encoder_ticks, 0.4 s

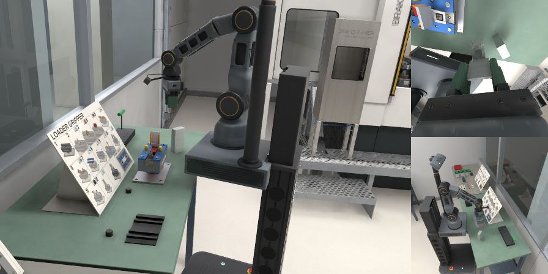R joints 2 -11 137 0 54 -39, 330 -12 1114, 0 -1 -100, 60 -80 0, 38. Torso joints 591. Base. Camera -263 1348 1516, 28 -89 -34, -94 -32 6
2074,1925,3603,2043,2665,1609,38,591,0,0,2048

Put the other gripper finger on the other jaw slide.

1839,1946,3586,2049,2662,1397,26,591,0,0,2048
